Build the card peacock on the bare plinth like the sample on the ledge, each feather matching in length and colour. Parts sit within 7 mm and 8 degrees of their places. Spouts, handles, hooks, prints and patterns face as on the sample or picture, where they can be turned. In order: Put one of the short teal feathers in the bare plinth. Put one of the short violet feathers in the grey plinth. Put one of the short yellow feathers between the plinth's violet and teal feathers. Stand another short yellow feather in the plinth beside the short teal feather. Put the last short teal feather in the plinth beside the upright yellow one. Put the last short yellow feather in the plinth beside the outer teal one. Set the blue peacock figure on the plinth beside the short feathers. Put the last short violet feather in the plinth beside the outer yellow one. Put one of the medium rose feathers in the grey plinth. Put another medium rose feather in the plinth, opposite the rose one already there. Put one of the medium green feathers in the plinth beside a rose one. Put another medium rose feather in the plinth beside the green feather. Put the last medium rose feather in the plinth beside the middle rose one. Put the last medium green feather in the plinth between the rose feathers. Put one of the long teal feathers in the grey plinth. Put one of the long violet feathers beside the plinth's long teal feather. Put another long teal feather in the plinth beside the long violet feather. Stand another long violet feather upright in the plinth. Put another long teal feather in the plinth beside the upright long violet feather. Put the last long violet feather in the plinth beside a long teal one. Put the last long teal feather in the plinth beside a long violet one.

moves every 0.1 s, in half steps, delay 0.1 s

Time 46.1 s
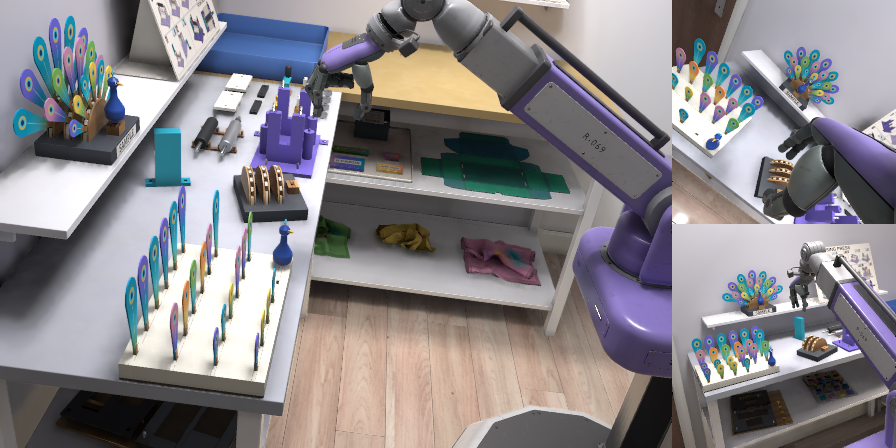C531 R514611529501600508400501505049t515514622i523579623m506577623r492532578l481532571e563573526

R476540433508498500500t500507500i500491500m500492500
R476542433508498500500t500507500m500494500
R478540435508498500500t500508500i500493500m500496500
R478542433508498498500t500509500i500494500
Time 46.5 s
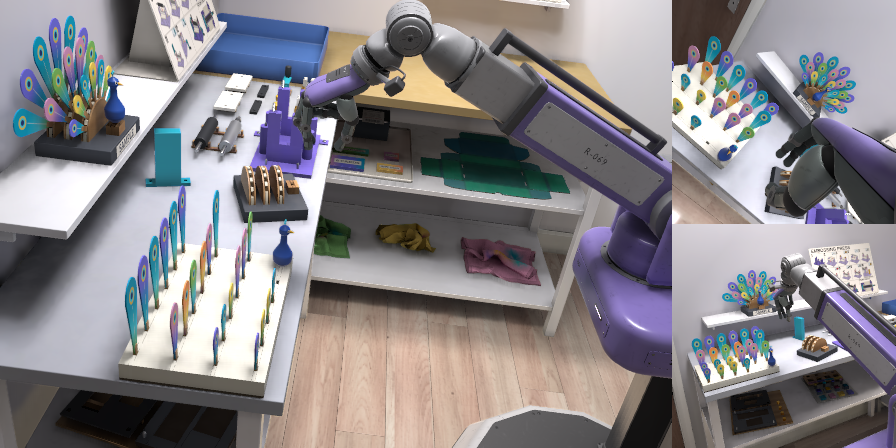C531 R508620515501599514400501503031t515522622i523569623m506565623r492532578l481532571e558580513

R476542433510496498500t500505500
R476540435510496500500t500505500
R476542435508498500500t500503499i500498500m500498500
R478540435508498500500t500508497i500495499m500496498r500499497l501500498
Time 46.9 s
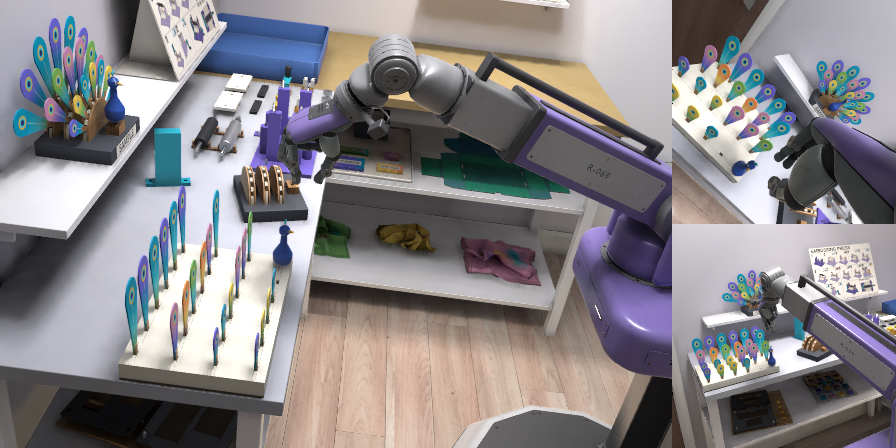C531 R503629502502598522400502501019t515529622i523563623m506563623r492532578l481532571e553587499

R476542433508496500500t500502500i501500500m501500500r500499500l501500500
R478542435508496498500i500501500m500501500
R478544439506498498500m500502501r500500501
R481542449504498500500i500501500
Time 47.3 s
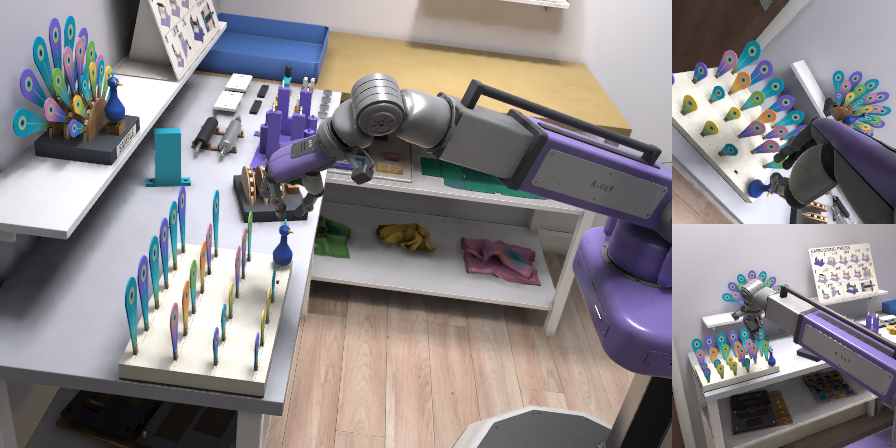C531 R497639487503596528400503499014t515533622i524562623m506562623r492531578l482532571e546597483

R485538460504498500500
R491530472
R494526482
R498518492
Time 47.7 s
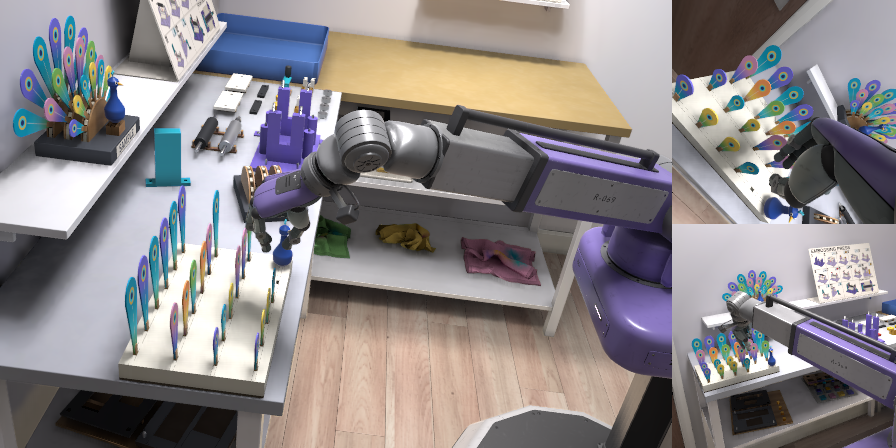C531 R495646479503595531400503499015t515532622i524562623m506562623r492531578l482532571e544602477

R500512496
R502506500
hold
hold
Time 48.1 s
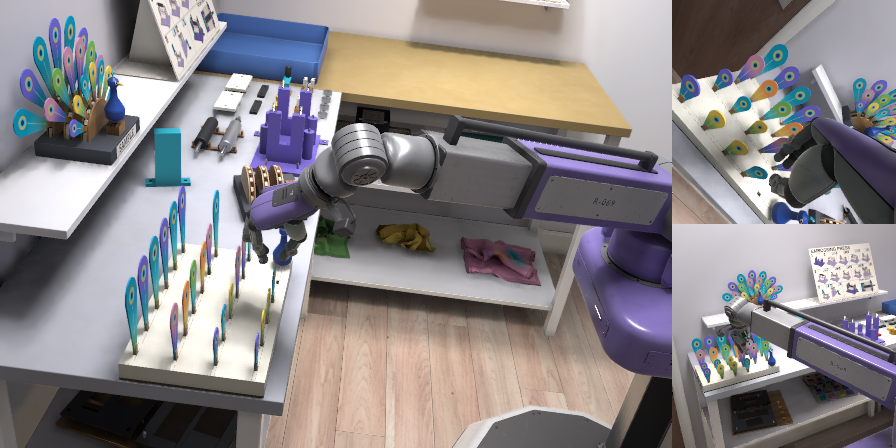C531 R494649478503595531400503499015t515532622i524562623m506562623r492531578l482532571e544604475

hold
hold
hold
R502496502
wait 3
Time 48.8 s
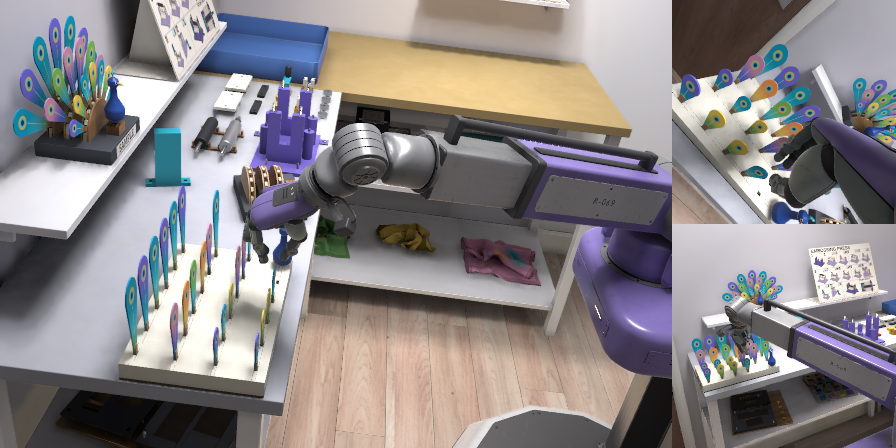C531 R494649478503595531400503499015t515532622i524562623m506562623r492531578l482532571e544604476

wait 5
R504510502
R504526504t500503500m500498500
R504542504498500498500t500506500i500497500m500495500
R504548502m500495500
R502540502t500505500m500495500
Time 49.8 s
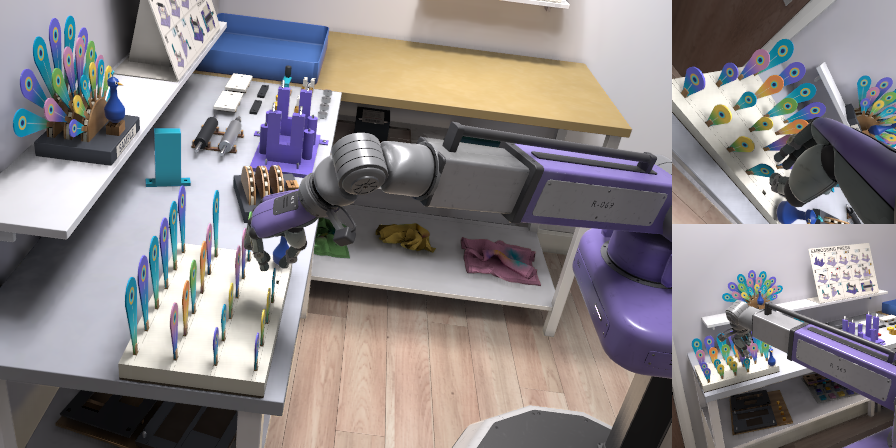C531 R495654478503595530400504498012t515535622i524562623m506560623r492531578l482532571e544608476

R502524502t500505500i500497500m500495500
R502510502t500505500i500496499m500495500
Rt500505500i500495499m500495500
Rt500500499i500496499m500499500
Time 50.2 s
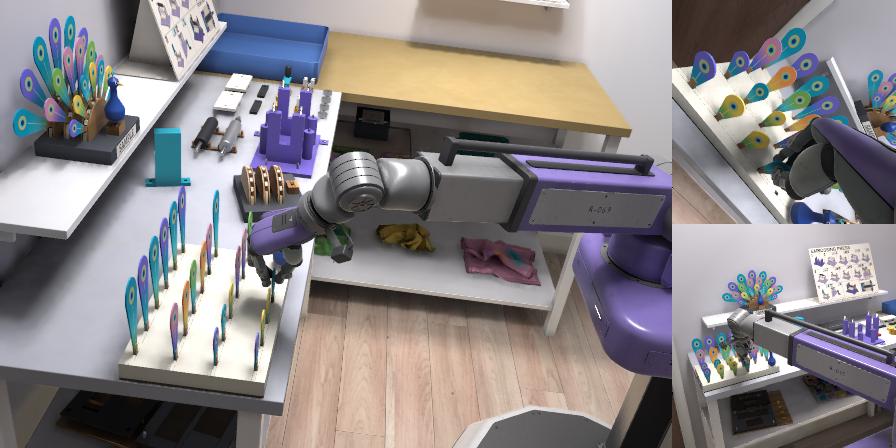C531 R495660478504595530400504499001t515540623i524558622m506554623r492531578l482532571e544613476

Rt500502499i500501500m500498499
Rt501509497i499499500m500496498r500500498l501500499
Rt501515494i499496499m500493497r500499496l501499497
Rt502517493i498493498m499492496l502499496
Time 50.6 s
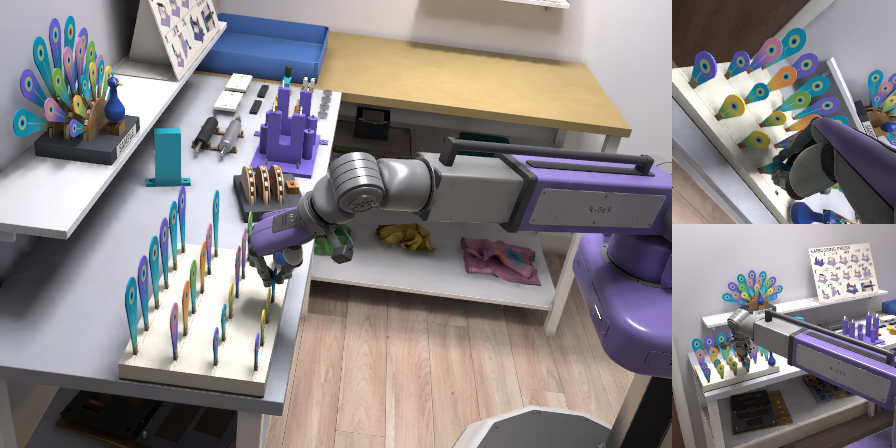C531 R495660478504595530400504499000t515541622i524557622m506553623r492531578l482532571e544613476

Rt501515493m499491496r500499496l502499496
Rt501515493m499490495r500499496l502500496
Ri499494498r500499496l501499496
R500496502r500499496l501499496
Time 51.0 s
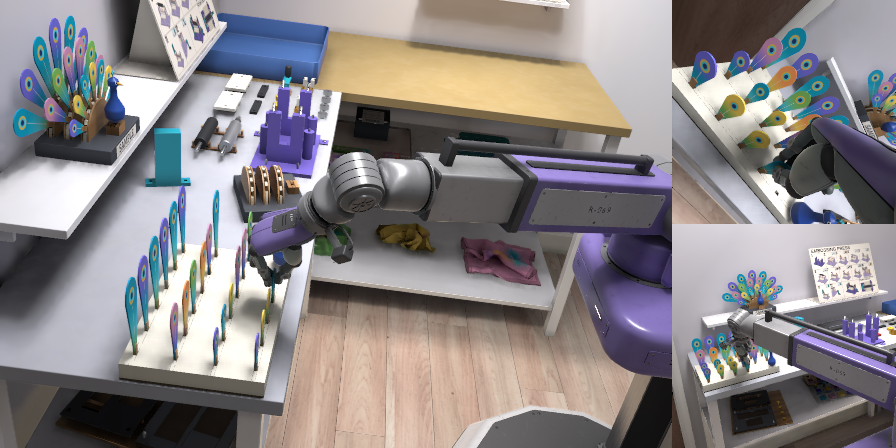C531 R495660478504595530400504498000t515542622i523555621m507553623r492530574l483531565e544613476

R500484502500500498500m498491496r500499496l501499496
R502468502r500499496
R502448502r500499496l501500498
R502434504r500499496l500501498
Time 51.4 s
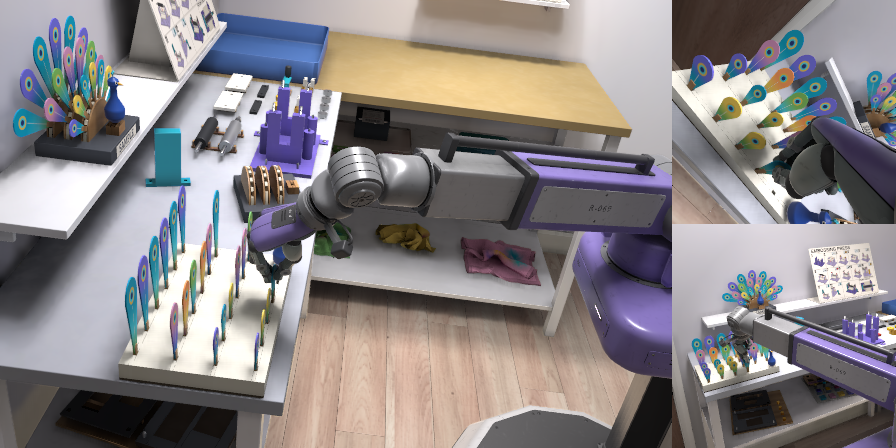C531 R495657478504595530400505498000t516542622i523556621m507553623r492529569l484530560e544611476

R500416516498498502500
R499406532494494500500
R498406556492490500500r499500497l500501499
R496418578490488500500
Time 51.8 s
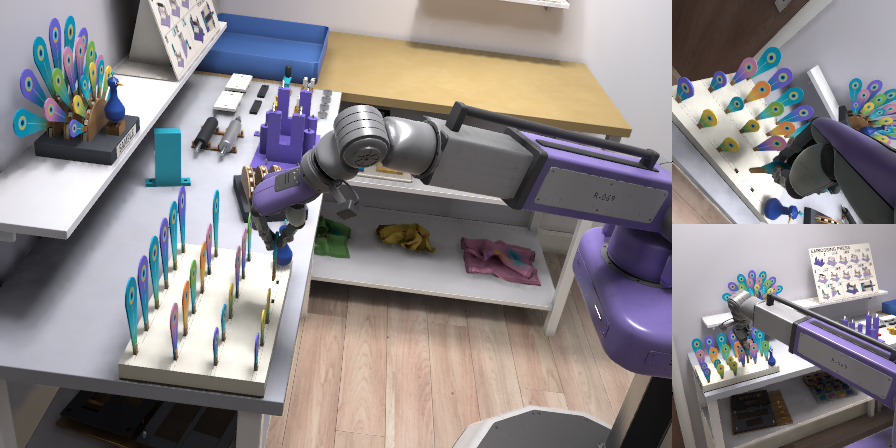C531 R495642481503596528400505497000t516542622i523556621m507552623r492528566l483530558e544598480

R493438598488488500500
R491456610488488500500
R491472620488488500500m499491495r500501498
R493486624488486500500
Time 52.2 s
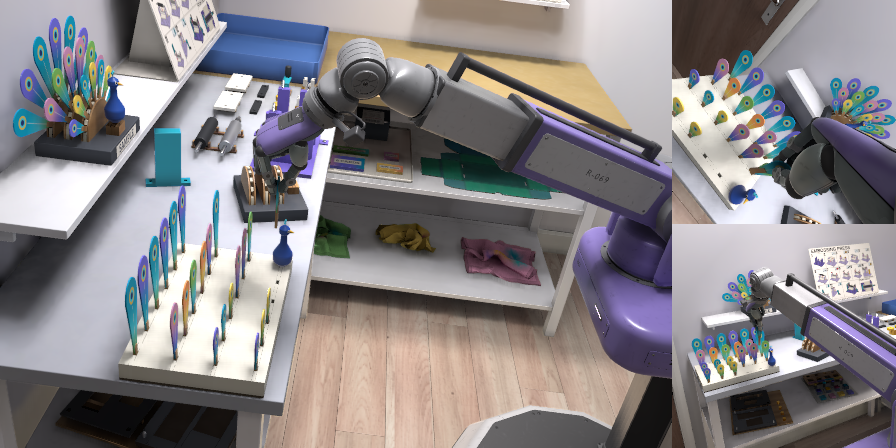C531 R493628502502598520401504486000t516542622i523556621m507552623r492528565l483531557e542585506

R493496626488486500500
R491504626488488500500
R491510626488488500500
R491514626488486500500
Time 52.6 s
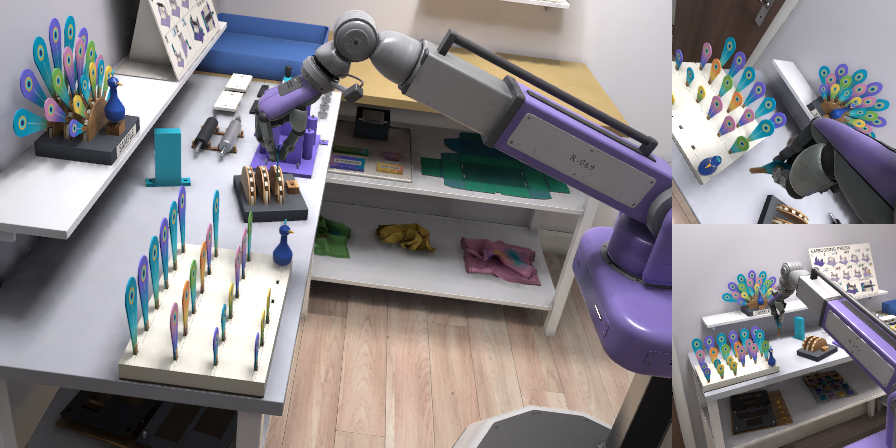C531 R491627523501599512403503478000t516542622i523556621m507552623r492529564l483531557e541585526

R493514624488486500500
R491516624488486500500
R491516620488488500500
R491516624488488500500
